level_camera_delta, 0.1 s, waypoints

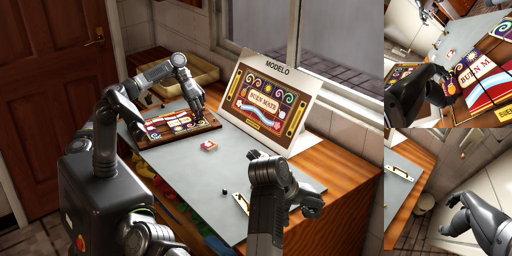R 220 776 752, 0 100 0, 93 0 38, 58, tips 15 10 125, 24 83 125, 7 83 126, -10 40 66, -22 39 60. L -40 876 1453, 22 97 -7, -36 15 92, 43, tips 15 -17 124, 24 -76 125, 6 -76 125, -10 -43 56, -22 -41 51. Base. Camera 1811, -4 54 84, 100 7 0

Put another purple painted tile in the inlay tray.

R500500500500501500501t500500500i500500500m500501500r500500500l500500500 L500504500500501501486t501488498i500507499m500507499r500501500l501501501 B500499500
